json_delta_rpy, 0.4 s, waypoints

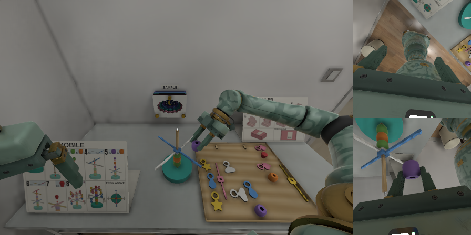R 403 -268 258, 0 67 -74, -100 1 1, 36. L 325 123 398, 0 0 -100, 0 -100 0, 110. Base. Head -27 34. Camera 136 -41 616, 73 -38 -57, -46 -89 0

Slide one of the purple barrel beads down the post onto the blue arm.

{"right": {"position": {"x": 87.3, "y": 39.7, "z": 78.6}, "rotation": {"roll": 0.0, "pitch": 0.0, "yaw": 5.0}, "grip": 0.00}, "left": {"position": {"x": -0.1, "y": 0.1, "z": 0.0}, "rotation": {"roll": 0.0, "pitch": 0.1, "yaw": 0.0}}, "base": {"forward": 0.1, "left": 0.0, "turn_left": 0.0}}
